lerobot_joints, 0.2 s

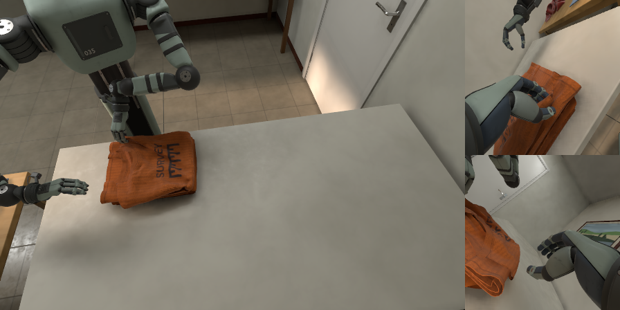R joints 78 59 25 74 -73 -40 -84, 438 -278 930, 29 65 -70, 29 64 71, 35, tips 13 16 104, 18 63 105, 3 63 105, -11 64 102. L joints 55 7 67 122 36 86 -57, 237 -90 858, 11 -6 -99, -78 62 -12, 19, tips 13 -24 104, 18 -55 105, 3 -55 105, -10 -56 102. Torso joints 825. Base. Camera 1021 -36 1701, -46 28 -84, 54 84 -2
{"right_j1.pos": 77.7, "right_j2.pos": 58.7, "right_j3.pos": 25.4, "right_j4.pos": 73.7, "right_j5.pos": -72.7, "right_j6.pos": -40.1, "right_j7.pos": -84.3, "right_grip.pos": 43, "right_thumb_x.pos": 12.7, "right_thumb_y.pos": 15.7, "right_thumb_z.pos": 104.4, "right_index_x.pos": 17.7, "right_index_y.pos": 62.9, "right_index_z.pos": 105.1, "right_middle_x.pos": 3.2, "right_middle_y.pos": 63.1, "right_middle_z.pos": 105.3, "right_ring_x.pos": -10.9, "right_ring_y.pos": 64.4, "right_ring_z.pos": 101.9, "left_j1.pos": 55.2, "left_j2.pos": 6.7, "left_j3.pos": 67.1, "left_j4.pos": 122.0, "left_j5.pos": 36.5, "left_j6.pos": 85.6, "left_j7.pos": -57.1, "left_grip.pos": 23, "left_thumb_x.pos": 12.7, "left_thumb_y.pos": -23.6, "left_thumb_z.pos": 104.4, "left_index_x.pos": 17.8, "left_index_y.pos": -55.2, "left_index_z.pos": 105.1, "left_middle_x.pos": 3.1, "left_middle_y.pos": -55.1, "left_middle_z.pos": 105.1, "left_ring_x.pos": -10.4, "left_ring_y.pos": -56.0, "left_ring_z.pos": 102.4, "t1.pos": 824.5, "forward.pos": 0.0, "left.pos": 0.0, "turn_left.pos": 0.0}

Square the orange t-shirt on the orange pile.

{"right_j1.pos": 77.7, "right_j2.pos": 58.7, "right_j3.pos": 25.3, "right_j4.pos": 73.8, "right_j5.pos": -72.7, "right_j6.pos": -40.1, "right_j7.pos": -84.4, "right_grip.pos": 43, "right_thumb_x.pos": 12.6, "right_thumb_y.pos": 15.4, "right_thumb_z.pos": 104.5, "right_index_x.pos": 17.7, "right_index_y.pos": 63.1, "right_index_z.pos": 105.1, "right_middle_x.pos": 3.2, "right_middle_y.pos": 62.9, "right_middle_z.pos": 105.5, "right_ring_x.pos": -10.9, "right_ring_y.pos": 64.2, "right_ring_z.pos": 101.9, "left_j1.pos": 52.2, "left_j2.pos": 8.5, "left_j3.pos": 71.0, "left_j4.pos": 123.5, "left_j5.pos": 37.4, "left_j6.pos": 86.9, "left_j7.pos": -61.1, "left_grip.pos": 41, "left_thumb_x.pos": 12.7, "left_thumb_y.pos": -15.9, "left_thumb_z.pos": 104.4, "left_index_x.pos": 17.8, "left_index_y.pos": -62.4, "left_index_z.pos": 105.1, "left_middle_x.pos": 3.2, "left_middle_y.pos": -62.8, "left_middle_z.pos": 105.1, "left_ring_x.pos": -10.4, "left_ring_y.pos": -63.2, "left_ring_z.pos": 102.4, "t1.pos": 824.5, "forward.pos": 0.1, "left.pos": 0.2, "turn_left.pos": 0.0}
